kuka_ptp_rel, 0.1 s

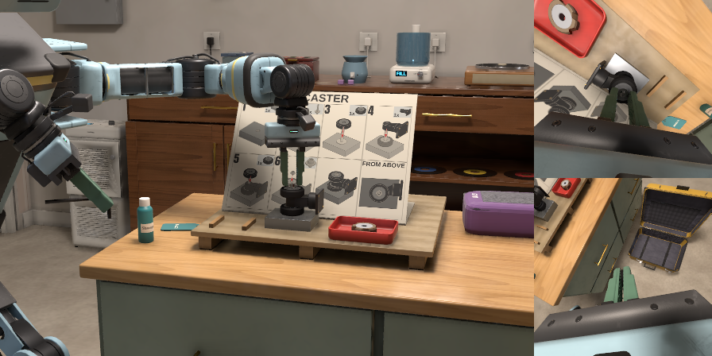R joints 152 36 -115 122 -105 40 47, 515 -38 872, 41 49 -77, 76 -65 0, 4. L joints 121 72 -83 88 89 -92 -34, 524 496 803, 1 -1 -100, -77 -64 0, 20. Torso joints 268. Base. Camera 1309 -791 1154, -54 81 -23, 84 55 -1

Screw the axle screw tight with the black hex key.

R: GRIP(0.1)
L: PTP_REL {A1 -0.56, A2 -0.22, A3 0.84, A4 -0.34, A5 -0.05, A6 -0.71, A7 12.67}
